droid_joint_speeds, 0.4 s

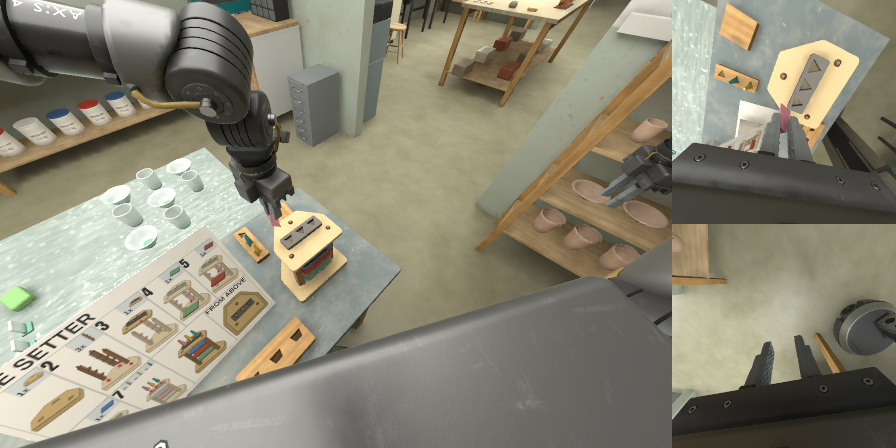R joints -36 113 -10 54 -57 44 15, 323 -820 234, 1 1 -100, -85 53 0, 30. L joints 118 5 -105 108 -70 21 -37, 450 35 294, 2 2 -100, -78 -63 -3, 12. Torso joints 805. Base. Camera 120 -19 671, 56 -15 -81, -25 -97 0

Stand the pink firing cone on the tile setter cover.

[0.02, 0.00, -0.01, 0.01, -0.01, -0.01, 0.00, 0.73, -0.11, -0.09, -0.02, 0.09, 0.07, -0.15, -0.15, 0.92, 0.000, 0.000, 0.000, 0.000]
